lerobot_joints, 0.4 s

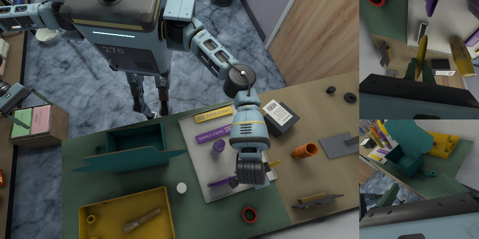R joints 115 76 -100 114 -52 46 -43, 454 -252 284, 32 75 -58, 92 -40 0, 110. L joints 100 52 -88 48 -118 101 -71, 501 641 192, -23 43 -87, -89 -45 1, 17. Torso joints 503. Base. Camera 638 373 940, -36 -9 -93, -18 98 -3
{"right_j1.pos": 114.7, "right_j2.pos": 76.3, "right_j3.pos": -100.4, "right_j4.pos": 113.5, "right_j5.pos": -52.0, "right_j6.pos": 46.1, "right_j7.pos": -43.3, "right_grip.pos": 100, "left_j1.pos": 100.0, "left_j2.pos": 52.5, "left_j3.pos": -88.1, "left_j4.pos": 48.2, "left_j5.pos": -118.4, "left_j6.pos": 101.3, "left_j7.pos": -70.6, "left_grip.pos": 15, "t1.pos": 502.8, "forward.pos": 0.0, "left.pos": 0.0, "turn_left.pos": 0.0}

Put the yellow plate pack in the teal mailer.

{"right_j1.pos": 114.7, "right_j2.pos": 76.3, "right_j3.pos": -100.4, "right_j4.pos": 113.5, "right_j5.pos": -52.0, "right_j6.pos": 46.1, "right_j7.pos": -43.3, "right_grip.pos": 100, "left_j1.pos": 109.4, "left_j2.pos": 62.5, "left_j3.pos": -84.3, "left_j4.pos": 63.7, "left_j5.pos": -115.9, "left_j6.pos": 107.6, "left_j7.pos": -79.9, "left_grip.pos": 13, "t1.pos": 502.9, "forward.pos": 0.0, "left.pos": 0.0, "turn_left.pos": 0.0}
